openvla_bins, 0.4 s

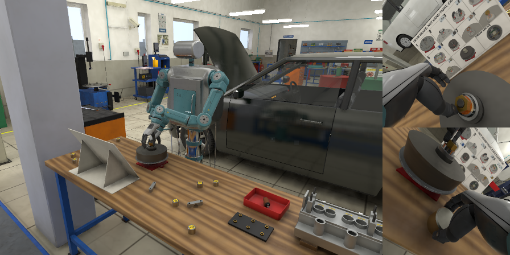R -262 155 1729, -1 95 31, -68 23 -70, 50, tips 15 10 124, 24 75 126, 6 75 125. L -260 108 1495, 0 95 31, 50 -27 82, 56, tips 10 -9 124, 24 -80 125, 7 -79 125. Base. Camera 715, 1 -95 -31

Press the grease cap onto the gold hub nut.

128 128 128 128 128 128 94 128 128 128 128 128 128 128 128 128 112 127 134 128 128 128 126 131 125 128 128 128 128 128 128 128 128 128 128
